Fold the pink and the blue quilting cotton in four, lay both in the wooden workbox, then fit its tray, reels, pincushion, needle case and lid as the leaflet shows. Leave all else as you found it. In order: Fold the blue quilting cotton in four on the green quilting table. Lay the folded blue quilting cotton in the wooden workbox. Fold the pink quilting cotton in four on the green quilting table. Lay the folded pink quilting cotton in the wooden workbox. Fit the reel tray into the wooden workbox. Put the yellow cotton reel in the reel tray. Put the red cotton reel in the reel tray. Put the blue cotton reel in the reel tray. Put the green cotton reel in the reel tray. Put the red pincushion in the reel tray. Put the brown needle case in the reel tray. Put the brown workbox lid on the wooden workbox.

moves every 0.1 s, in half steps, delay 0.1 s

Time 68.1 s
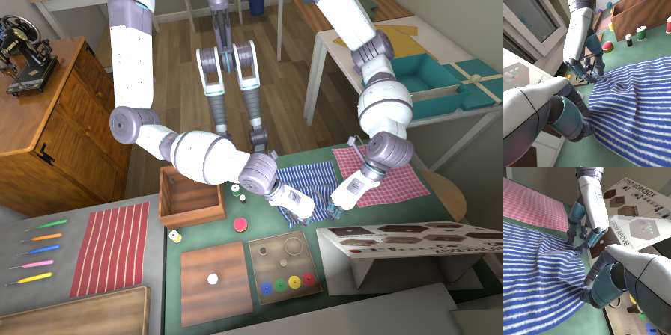C557 R525682319500600500590500457002t521542653i524575655m509554590e399628378 L559682325500600500572500570005t521460654i523423656m508446593e603622451

hold
hold
R500510500 L500510500
R500518500t500499500i500501500 L500520500t500501500i500499500
R496516499t500497500i500503500 L503516500t500503500i500498500
R494506494t500499500i500501500 L508508500t500501500i500498500
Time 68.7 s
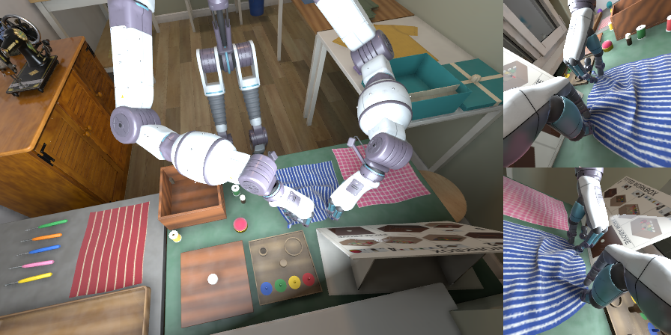C557 R525684319500600500590500457002t521542653i524574655m509554593e399628378 L559683325500600500572500570001t521458653i524426655m508446593e603623450

R492504494t500496500i499505500 L513508499t500504500i499494500
R490504493t500499500i499503500 L514508497t500501500i499497500
R492504492t500496500i499507500 L514508497t500504500i499493500
R492504492t500498500i499504500 L511508497t500502500i499495500
R493504493t500494500i499507500 L513508499t500506500i498491500
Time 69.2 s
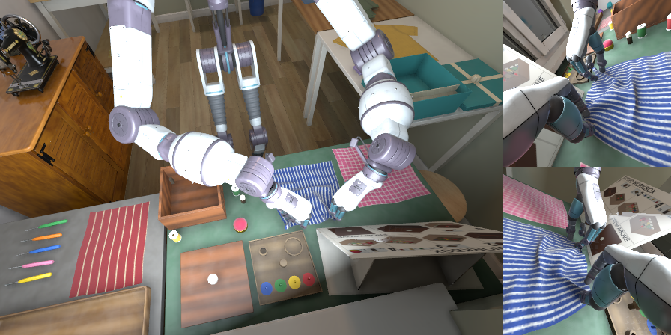C557 R523684318500600500590500457007t522539653i523578655m509554593e398628378 L561683325500600499572501569007t521461653i524423655m508446593e603622451

R493504493i499505500 L514506497t500505500i499493500
R493504493t500492500i499507500 L514506497t500509500i498491500
R492504492t499493500 L513506496t500508500i499493500
R490504493t499490500i498508500 L511506497t499510500i498490500
R490504493t499488500i498511500 L511506497t499512500i498489500
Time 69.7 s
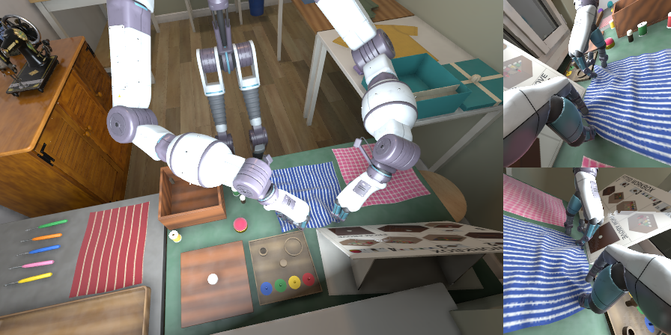C557 R522685317500600500590500457018t522532653i523586654m509554593e397628378 L564684324500600500572500570019t522469653i522414654m508446593e604622450

Rt500489500 Lt500510500i498490500
R499498496i499507500e496494496 L503502500t500507500i498493501
R500478497t500499500e493488490 L500480500t501495500i500501501
R500454500500502500500t501510500i501493500m500500498 L500456500t501484499i501511500m500500497
R500446508500508500500t501520498i502483498m500500496 L499446507500494500500t502476497i503521497m500501496
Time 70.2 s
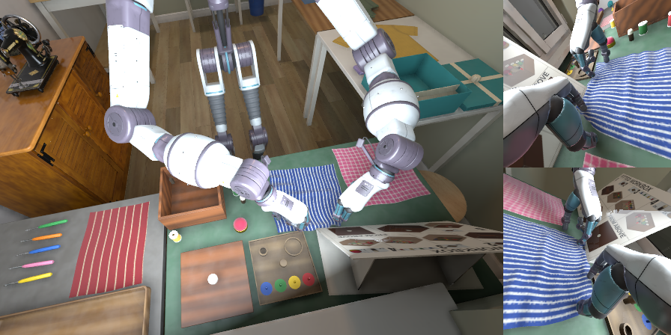C557 R520683316500600500590500457036t521519653i521597654m509554593e395626377 L566682324500600500572500570035t521480653i521403655m508446593e604621450

R496458518500514500500t500501500i500500501m499500500 L497458517501486501500t501476495i503523495m500500496
R496476524500522500500t500496501i500503501 L497476523500476500500t499509501i499495501m500500503
R496490524500530500500i499505501m500500503 L497488523500468500500m500500503
R496498527500534500500 L496498527500466500500m500500503
R496500530500536500500 L496500527500466500500m500499501
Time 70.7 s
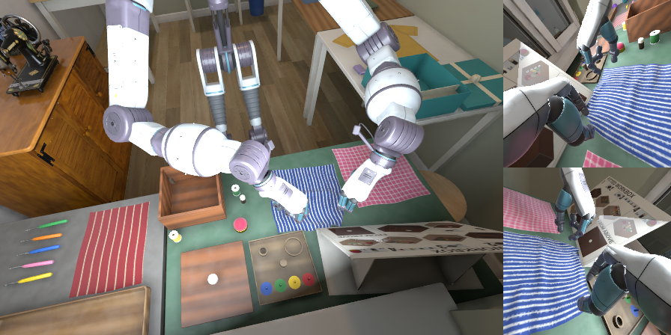C557 R519674320500600500582500443027t522526653i522592655m508554593e393628380 L565673328500600500560500580018t522468652i522414654m509446592e608619457

R496500530500536500500 L496500530500466500500
R496502530499534501500i500499500 L494502531500466500500
R496502530500534503500e516528533 L496502530499464499500
R496500530499536501500e518526533 L496502530499464499500
R496500530499536501500 L496502530500466500500
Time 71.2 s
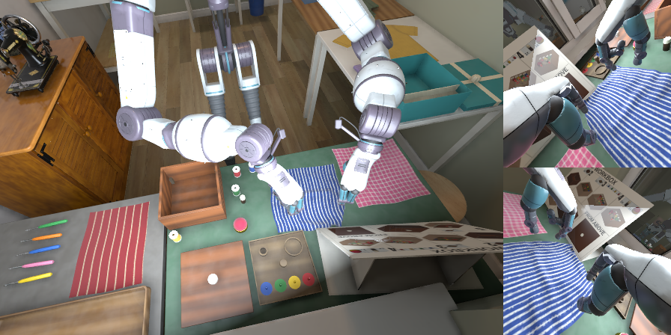C557 R518674328501600501560500420027t522525654i522591655m509554593e396637390 L564673336500600500531500595027t521475653i522410655m509446593e607622468

R494502531499536501500 L494502528501466499500
R494502531500534503500 L493502530501466499500e465534533
R494502531500534503500 L494502528500466497500
R496502530499534501500 L494502528500466497500
R496504530500532500500 L494502528501468499500
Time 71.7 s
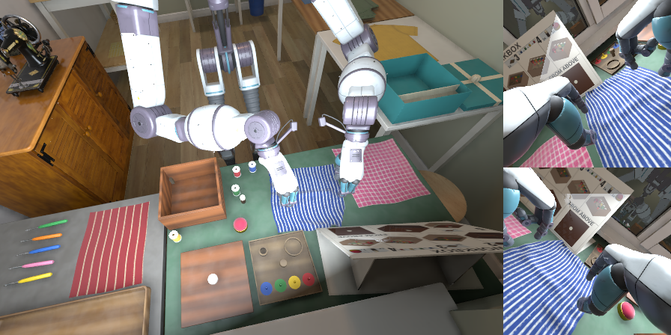C557 R516673335501600500531500405027t522525654i522591655m509554593e401644400 L563673343500600500500500600027t521475653i522410655m509446593e600630478

R497502520500522503500 L496502518500480500500
hold
L500502500
L500502500501500499500
hold
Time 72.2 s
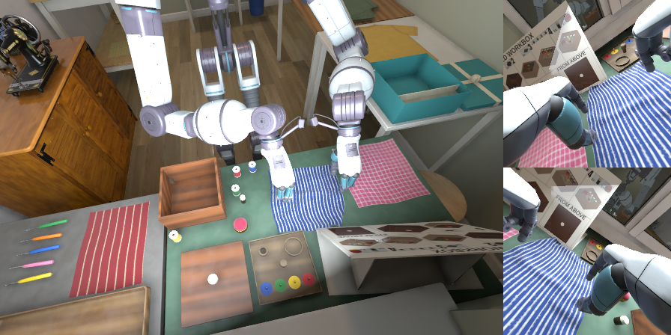C557 R516674339500600500516500401027t522525654i522591655m509554593e406647405 L562673347500600500484500599027t521475653i522410655m509446593e595634482

hold
hold
hold
R501502501
hold
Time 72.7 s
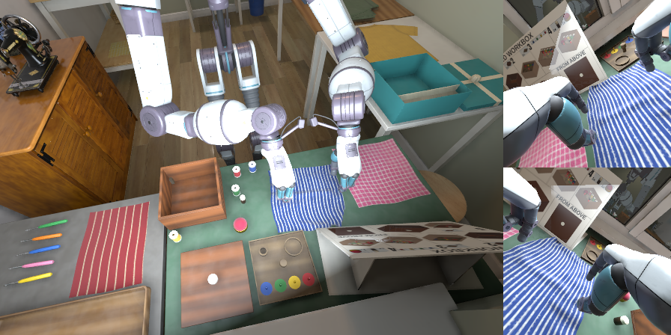C557 R516674339500600500516500401027t522525654i522591655m509554593e406647405 L562673347500600500484500599027t521475653i522410655m509446593e595634482

hold
hold
R501518499 L494518486500514500500
R501534496e496502504 L489534472500528500500
R501544496500502500500e494504506 L490542467500530500500
R501538496 L493538473500524500500
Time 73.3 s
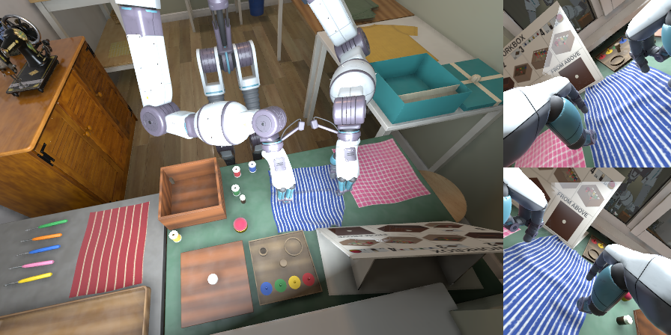C557 R516677340500600500516500401027t522525654i522591655m509554593e406647406 L561677345500600500494500600027t521475653i522410655m509446593e596633479

R501534499 L494536486499516501500
R499528499 L497528494499506501500
R500516500 L499518501
Li500499500
R499510499
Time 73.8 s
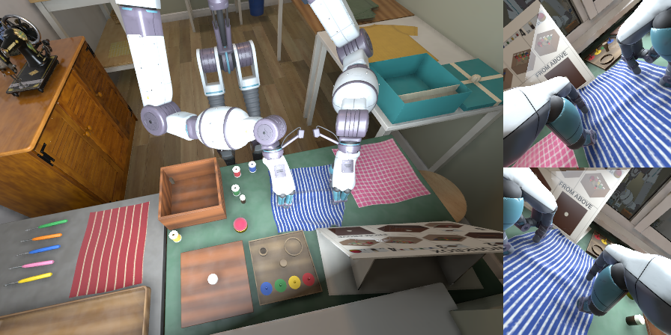C557 R516684339500600500515500401026t522526653i522591655m509554593e406648407 L560683341500600499506501600027t521475653i522410655m509446593e597632476

R499510499500500500500
Rt500502500i501497500 Lt500499500i500501500
Rt500503499i501496499m500500499
Rt500508499i501492499m500500497 Lt501492499i501507499m500500498
Rt500512498i501488498m500499496 Lt501485498i502515498m500501496
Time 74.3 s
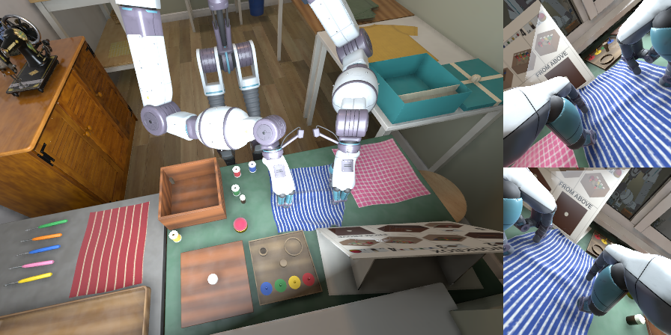C557 R516684339500600500515500401025t522526653i522589654m509554593e406648407 L560683341500600499506501600027t521475653i522409654m509445593e597632476

Rt501515497i502487497m500500496 Lt502478495i503523495
Rt502520495i503482495m500500496 Lt502478495i504523494m500500496
Rt502518496i502485496m500500496 Lt502484496i503517495m500500496
R500506497t501514497i501489497m500500496 Lt501492499i501507499m500500496
Rt500507499i500495499m500500496 Lt500496500i500503500m500500496
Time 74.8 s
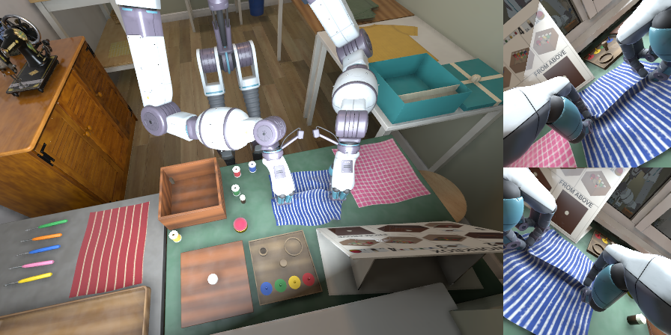C557 R516685339500600500515500401000t523546649i525569650m509554586e406648407 L560684341500600500506500600000t523452649i526432650m509446586e597632476

Rt500502500i500498500m500500496 Lt500500501i500501501m500500496
Rt500500501i500500501m500500496 Lt499501501i499499501m500500496
Rt500499501i500500501m500501497 Lt499503502i499497502m500500496
Rt500500501i500499501 Lt499502501i499498501m500499497
Rt500501500i500498500m500502498
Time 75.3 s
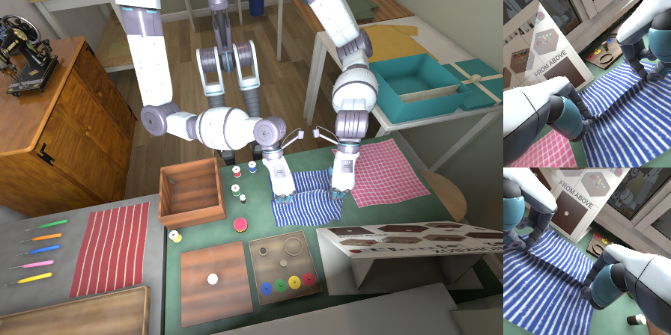C557 R516685339500600500515500401000t523548650i525569652m509554580e406648407 L560684341500600500506500600000t523452650i525432652m509446580e597632476

Rt500504499i501495499m500501499 Lt500499500i500501500
Rt500509497i501491497 Lt500493499i501506499m500499501
Rt501512496i502488496 L501510501t501488496i502511496m500499500
Rt501516495i502485495 Lt502484494i503515494
Ri503484494 Lt502483494i503517494
Rt501518494 Lt501483494
Ri503483493 Li502517493
Rt502519493i503482493 Lt501481493i502518493
Li503518493
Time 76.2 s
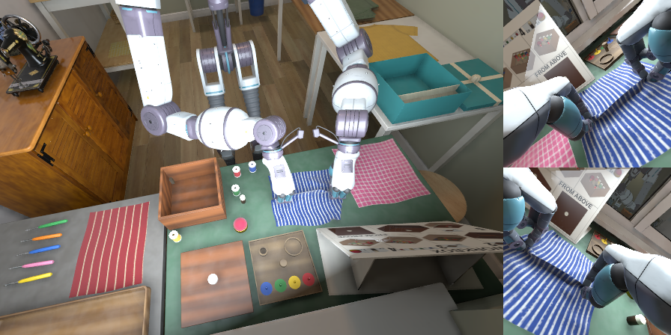C557 R516685339500600500515500401000t523548651i526567653m509556579e406648407 L560684341500600499506501600000t522452651i525433653m509444579e597632476

Lt502480493
R500510500i503481492
Rt501520492 Lt502479492i504519492
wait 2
L500512500
Lt500479492
R500508500 L500510500
R500490500 L499494501
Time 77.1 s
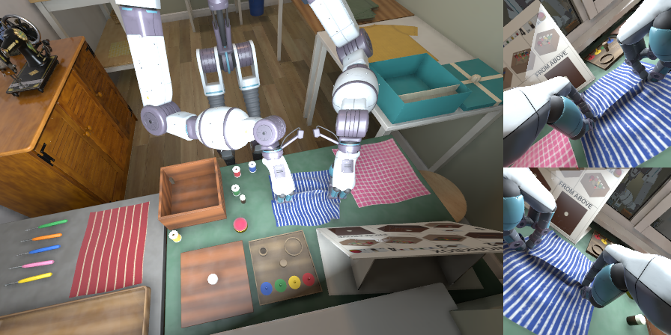C557 R516685339500600500515500401000t523548651i527566653m509556579e406648407 L560684341500600499506501600000t524452652i531434653m509444579e597632476

R503470500 L497472500
R503446497e506490480 L499446496i498519491
R503432497e508486475 L499432496
R503426497e514486475 L497426497t502480492
R504426499e520488475 L496426496i501520491
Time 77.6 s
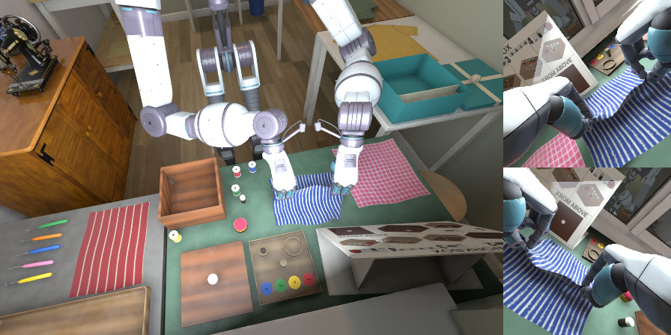C557 R517675338500600499515499401000t523548651i528566653m509556579e406647404 L560674340500600500506500600000t521450651i528433653m509444579e599630475

R504450499 L497450497
R503482500
L500500500
hold
hold
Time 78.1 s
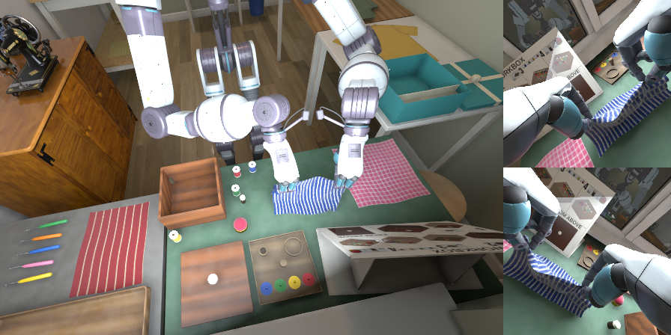C557 R518664338500600500515500401000t523548651i528566653m509556579e409645401 L559664340500600500506500600000t521450651i527433654m509444579e601628472

hold
R499502499
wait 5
R500474489 L501476490
R501448479 L501450482
R504436470 L504436476
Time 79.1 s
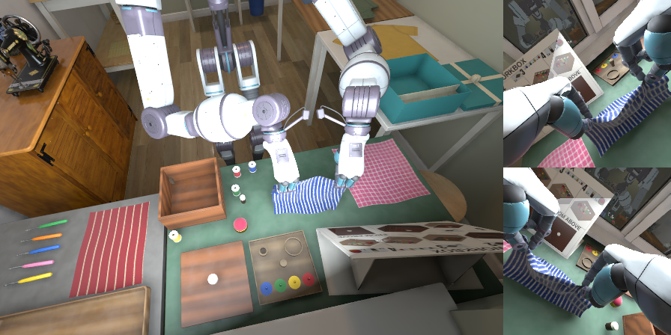C557 R517661336500600500515500401000t523548651i528566653m509556579e410645400 L559660339500600500506500600000t521450651i527433654m509444579e602628471

R507448470501498501500e517478463 L507444479500496500500
R511458466500488500500 L514456486500484500500
R516470467500482500500 L517472494500476500500
R510488479500486500500 L510488499500482500500
hold
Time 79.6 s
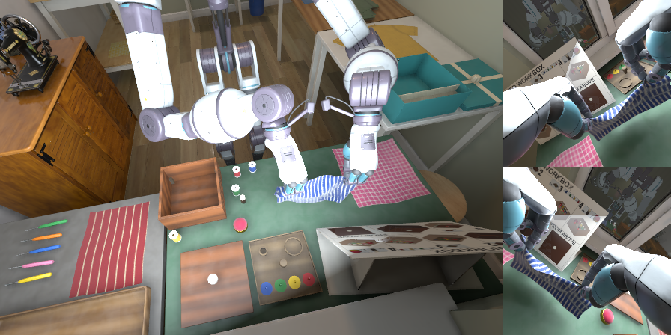C557 R520649328500600500523500403000t523548651i528566653m509556579e413639391 L562649335500600500494500600000t521450651i527433653m509444579e602626464

hold
hold
hold
hold
hold
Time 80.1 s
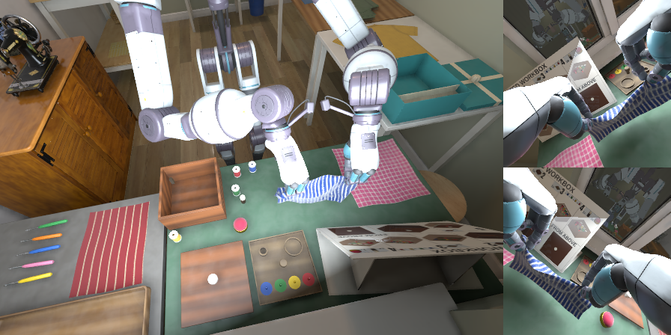C557 R520649328500600500524500403000t523548651i528566653m509556579e413639390 L562648335500600500493500600000t521450651i527433653m509444579e602627464

hold
hold
hold
hold
hold
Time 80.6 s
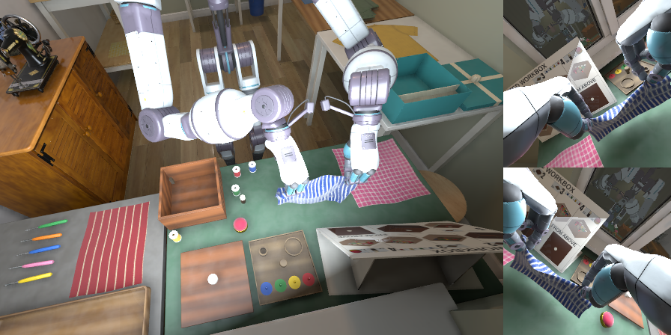C557 R520649328500600500524500403000t523548651i528566653m509556579e413639390 L562648335500600500493500600000t521450651i527433653m509444579e602627464

hold
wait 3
R500502503 L500504503
R499520518493500499500 L499520518494500500500
R494538537487500496500 L494536537487500499500
R490538558483500494500 L490538558482500499500
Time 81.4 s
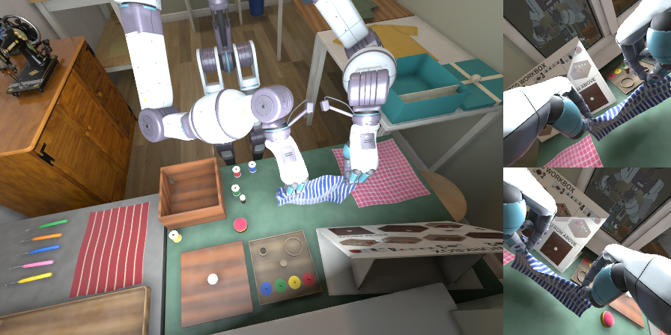C557 R520651329500600498524498403000t523548651i528566653m509556579e412639391 L562650336500600498493502600000t521450651i527433653m509444579e602627466

R487526569480500494500e453526549 L489526568479500499500
R489524574479500496500 L490524572479500499500
R487530569479500496500 L490528569479500499500
R490536564480500494500 L489538565477500497500
R490544561480500494500e456516555 L490546561477500497500
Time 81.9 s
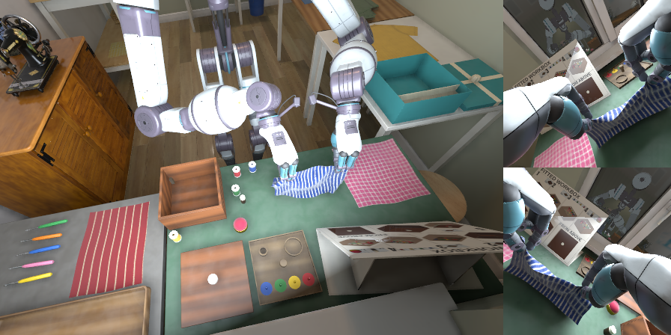C557 R518659345505598481524480405000t523548651i528566653m509556579e401647405 L560658352501598480493520598000t521450651i527433653m509444579e600628494

R490550558479500496500e458514554 L490552558477500497500
R490554552479500496500e460512554 L491552554479500499500
R491556548480500494500e465512552 L491556551479500499500
R493556544480500494500e469510548 L493556544479500499500
R493558541480500494500e475508545 L493558541480500497500
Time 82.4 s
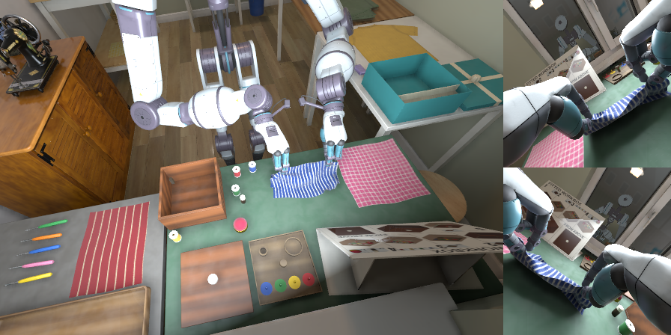C557 R515669358509593465523463410000t522549651i528566653m509556579e390650420 L557669365502593463493537593000t521450651i527433653m509444579e586630522

R493554535482500496500e479506538 L494554537482500499500
R496534521489500497500i501482492 L497534523487500499500
Rt503519493 L499514507
hold
hold
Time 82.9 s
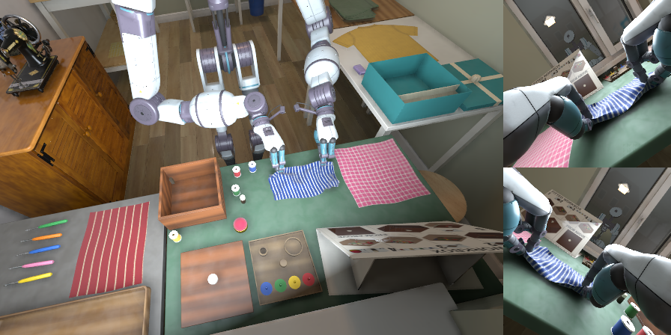C557 R514680366513587452521450416000t520550651i527566653m509556579e386652427 L556680373504586450494550586000t521450651i527433653m509444579e571632535

Rt504519493i501481492 L500502500
Rt504517493i501482492 Lt503481493i501518492
Rt505507498i502493497m500498503 Lt502492497i499508496m500501504
Rt503493501i499507500m500499509 Lt501507500i497493500m500502509
Rt503485502i498514501 Lt501514502i497486502m500499509
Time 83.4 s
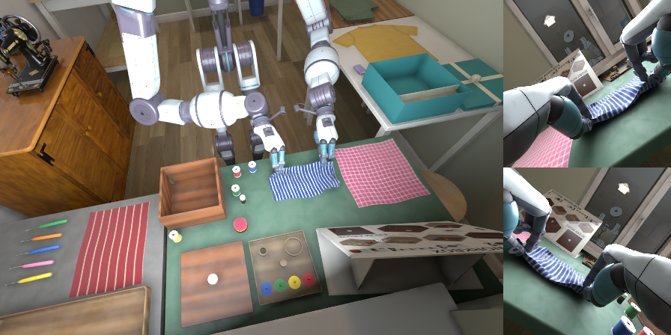C557 R514680366513587452521450416000t518550651i525567653m509555579e386652427 L556680372504586450494550586000t520450651i526433653m509444580e571632535

Rt503484502i498515502m500500506 Lt502516502i497485502m500499506
Rt501490501i499509501 Lt501510501i499491501m500499504
Rt500497500m500500503 Lt501503500i500498500
hold
Ri500499500m500500503 Lt500499500m500501502
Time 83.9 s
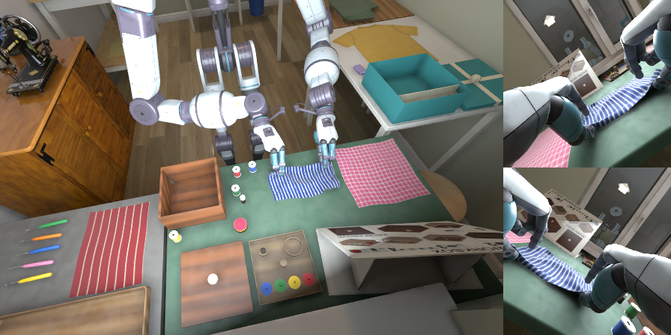C557 R514681366513587452521450416012t522535653i523581655m509554588e386652427 L556680372504586450494550586014t522465653i523419655m509444590e571632535

Rm499500503
hold
hold
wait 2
L500498500
R499500499
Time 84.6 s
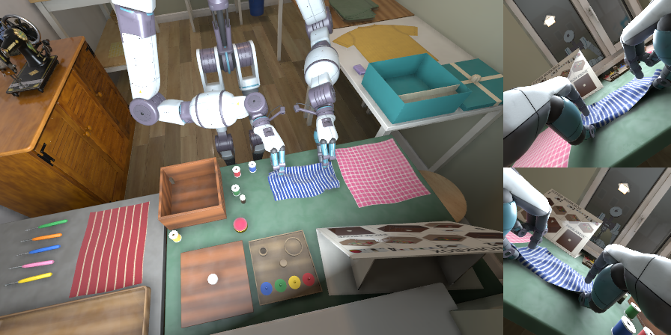C557 R514681366513587452521450416012t521535653i523581655m508554593e386652427 L556680372504586450494550586012t522465653i523419655m509445592e571632535

hold
hold
hold
R497494525t500497500i499503500 L496494524t499503501i499497500
R493486547 L493486547i499498500
R493472544506494503500t500494500i499506500 L493470544508504500500t500506500i499495500
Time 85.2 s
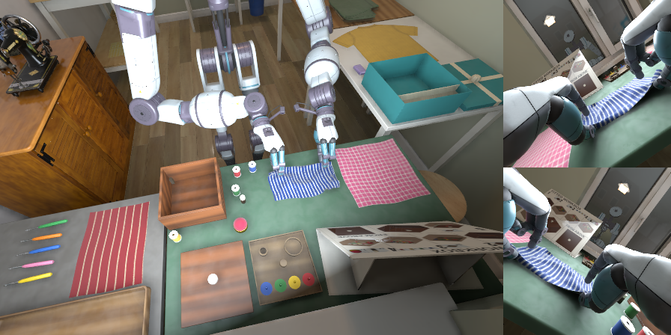C557 R514680367513587452521450416013t521534653i523581655m508554593e385652428 L556679374504587450494550586013t522465653i523418655m509445592e570631536

R496456524514490506500t500498500i500503500e490492482 L497456523516510499500t500501500i500499500
R500446497521486507500t500496500i499505500 L501446496523516500500t500503500i499497500e629440456
R503446483525482508500t500495500i499505500 L504446482525518503500t500505500i499494500e633438435
R503462486517486506500 L503460486518512501500e595454445
R500482497 Lt500504500e542478475
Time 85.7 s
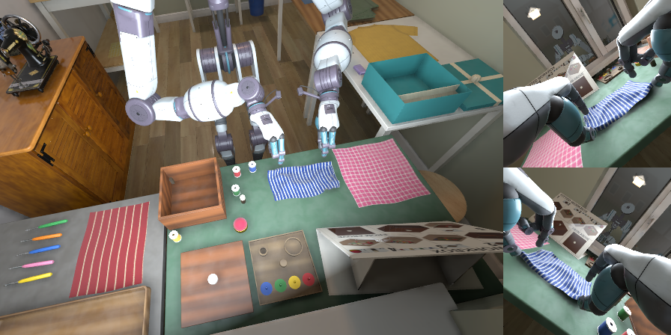C557 R513669372513593465531463413023t521528653i522588655m508554593e383650424 L555669379499593462502538593021t521471653i522413655m509445592e591619533

hold
R499496501
L501498499
hold
L501500496
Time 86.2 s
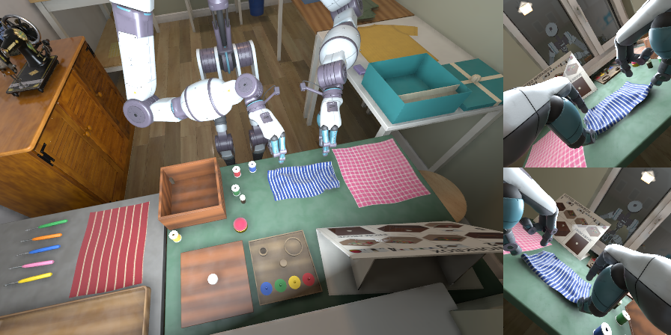C557 R513667372513594468534465413026t521525653i522590655m508554593e383649421 L555666379499594465504535594027t521474653i522409655m509445592e597616530

R501502499 L501500496
L501500499
hold
hold
hold
R504510473 L503510469
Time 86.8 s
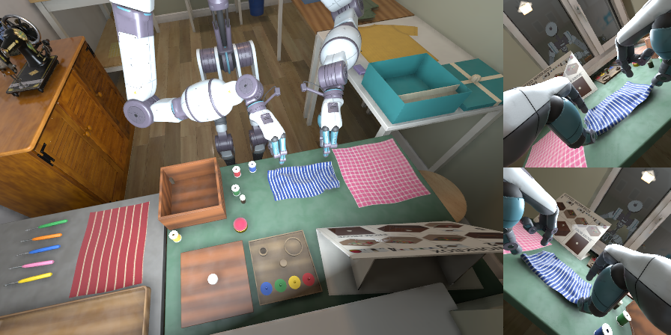C557 R513667371513594468534465413026t521525653i522590655m508554593e383649421 L555666378498594465504535594027t521474653i522409655m509445592e597616529

R509520443 L504520439
R513526428501500501500e510490467 L507526422
R511526429e510488467 L509528426
R507528451e504492479 L506528446
R504532473e500498492 L501532470
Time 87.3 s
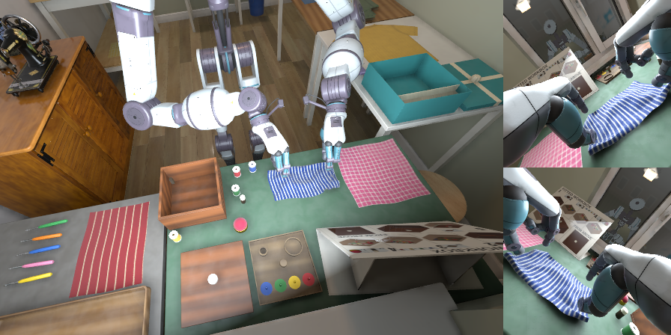C557 R516672358512594468534466412027t521525653i522590655m508554593e386648416 L557672364499594466504534594027t521474653i522409655m509445592e597623516

R501532490e499502501 L500532489
R500530497e496502507 L501532496
R500532500e496502510 L500532500
R499530501e497502508 L500530503
R497520511e494504511 L499518513
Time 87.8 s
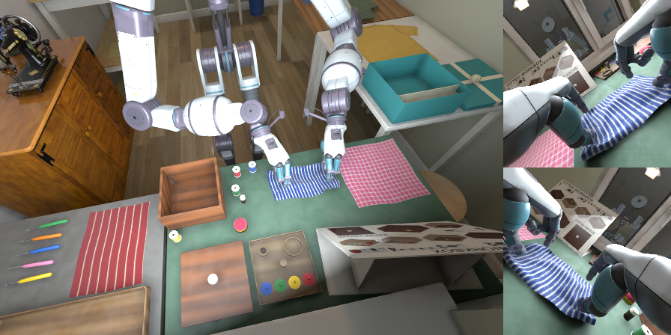C557 R516681355512594468534466412027t521525653i522590655m508554593e386648415 L557680360498594466504534594027t521474653i522409655m509445592e595627512

R494512523e493506516 L496516524
R496510530t500495501e493506518 L494512528t501506501
R494508531t500492502e493504518 L494508531t502511502
R494506531t501490502e493504518 L494508531t502513502
R494506531t501488503e493504518 L494508531t501515502
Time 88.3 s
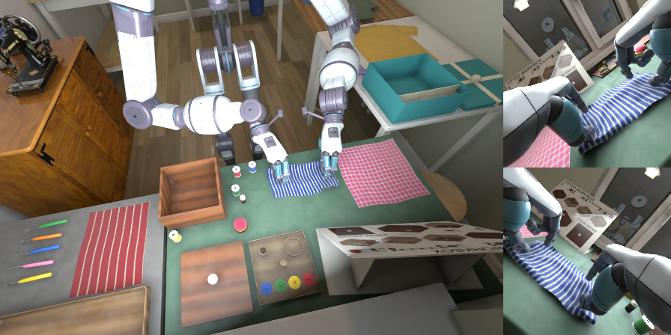C557 R515682360512594468534466412019t521533651i522590655m508554593e384649419 L556681365498594465505535594018t521466652i522409655m509445592e593626517

R494506531t501486503e493506518 L496508533t501516502
R494508528t500485502e493504518 L496508530t501518502
R497510520t500485502 L497510520t501518502
Rt500483502 Lt500519502
Rt500483502 Lt500519502
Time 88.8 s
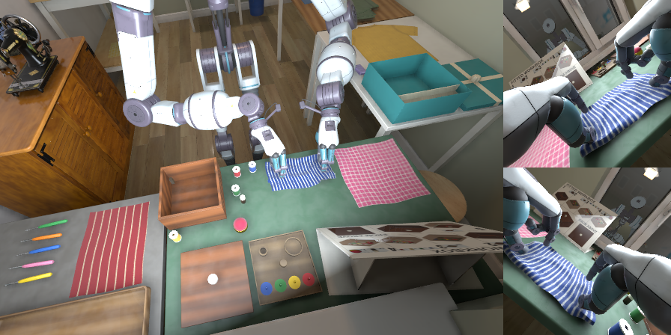C557 R514682367513594468534466412021t522531653i522590655m508554593e383649423 L555681372498594465504535594022t522469652i522409655m509445592e592624524

Rt500481501 Lt500520502
R500506503t500481501 L500508503
R500482503t500480501 L501484504t500520501
R501458504t500482501 L500458503500502500500t500520501
R506442503500496500500t500492500e507496482 L499444493501504499500t499510500
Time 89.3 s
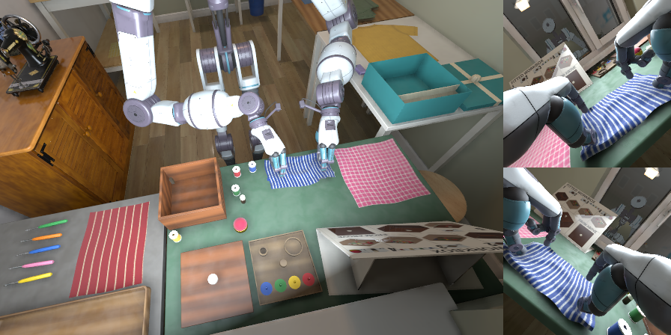C557 R514681367512594469534467412032t522520654i522590655m508554593e383650423 L555680372498594466504534594032t522480654i522409655m509445592e592624524

R508444506501492501500t500509500e506490472 L494446486503508497500t499491500
R508466506506482506500t500513499e494482460 L493464482507520496500t499486499
R507482504510472510500t500512499 L494478480511530494500t500487499
R507492504511466511500 L497490480514534494500t500493499
R508494506513466510500 L494494480517536494500
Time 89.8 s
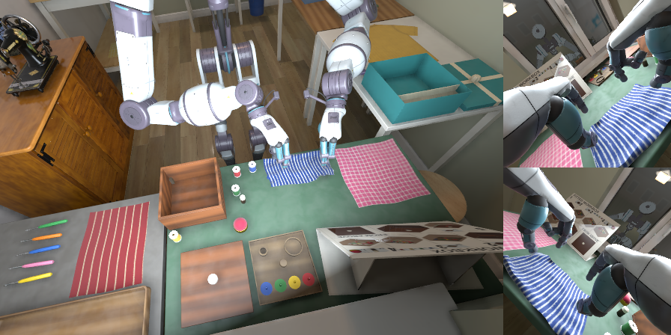C557 R515669369512596473546470416029t522523653i522590655m508554593e382646415 L553668369497595470518530594030t521478653i522409655m509445592e609613513

R508494506514466511500 L492496480517536494500
R510494507514464511500 L493496479516536496500
R510498507513464510500e494462435 L493496479516536496500
R513498507513466510500e497462435 L493496479516536496500
R514500506514466511500 L490498482516536496500
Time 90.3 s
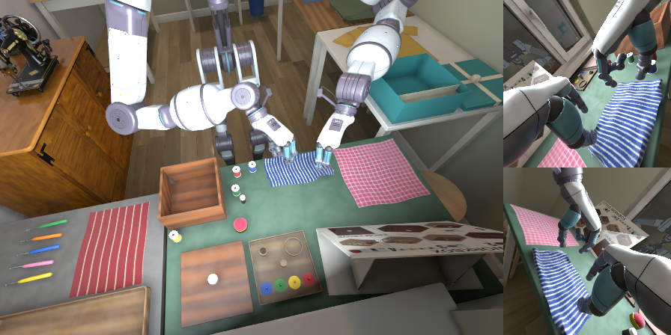C557 R518668370509598485570483431027t522525653i522590655m508554593e380638399 L551668365497598483546517587027t521475653i522409655m509445592e626595489

R514500506514466511500 L489500483516534496500
R514502506514466511500 L486502483516534496500
R517502506514466508500 L483502483514536494500
R520504506510464504500 L482504484510538496500
R523506506504462501500 L479508484504538499500
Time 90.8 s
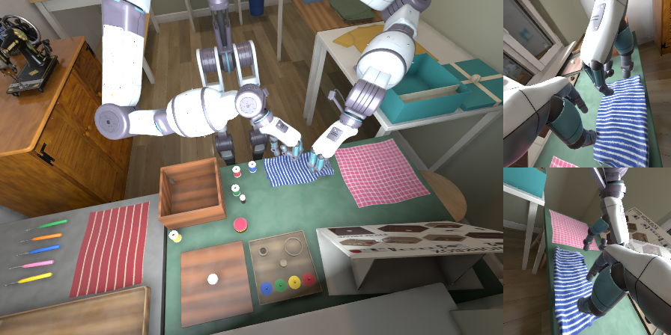C557 R522669373501600498590499457027t522525653i522590655m508554593e383629385 L548668360500600498574502567027t521475653i522409655m509445592e627594473

R524512507503460500500 L476512487503538500500
R527514507503460500500 L472514492501538501500
R528516506503462500500 L472516494501538501500
R530518504501462499500e530470462 L472518494501538499500
R530518504501462499500 L472520494501538499500
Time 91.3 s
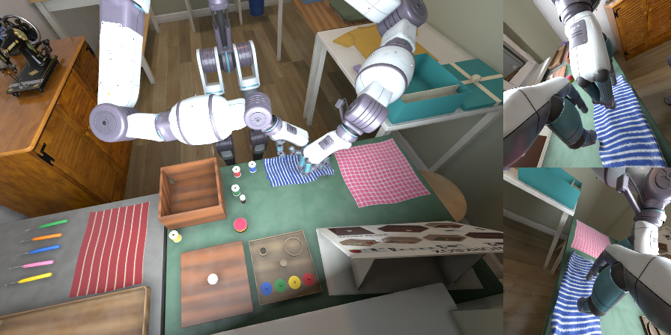C557 R528671375500600500600500491027t522525653i522590655m508554593e388622375 L542671358500600499593500537027t521475653i522409655m509445592e622601461

R527516501501464499500 L472516494501534501500
R518512501503478500500 L482512499501522501500
hold
R500500503500498500500
R497500500
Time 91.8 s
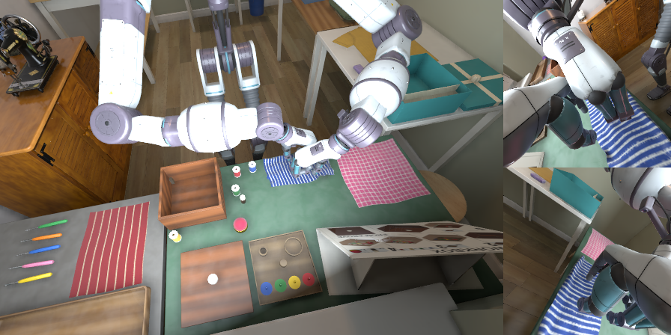C557 R534675375500600500599500515027t522525653i522590655m508554593e395617368 L536674357500600500599500514027t521475653i522409655m509445592e618605453

hold
hold
hold
R500500503 L499500501
hold
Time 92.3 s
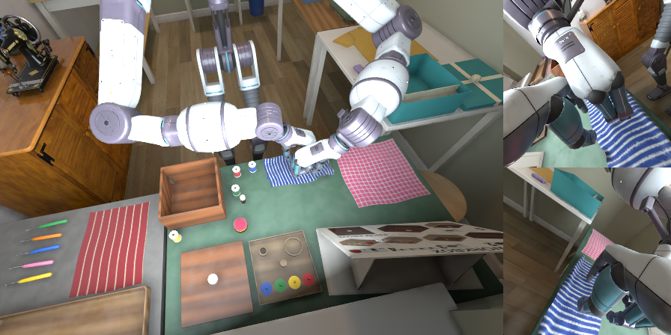C557 R533675375500600500599500515027t522525653i522590655m508554593e395617368 L536674357500600500599500514027t521475653i522409655m509445592e618605453

hold
hold
R499518513 L497518514
R496534524 L494536525
R494542528 L496542527
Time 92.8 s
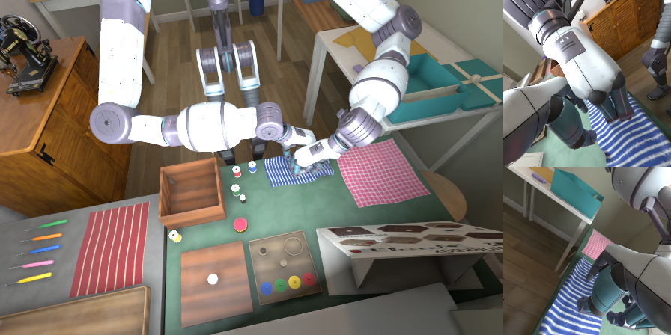C557 R533676376500600500599500515027t522525653i522590655m508554593e394618369 L536675358500600500599500514027t521475653i522409655m509445592e618606454

R496534518 L497534517
R497532508 L499530510
R500528503 L499526504
R500516500 L501514499
Rt500501500i500498500 L503512500
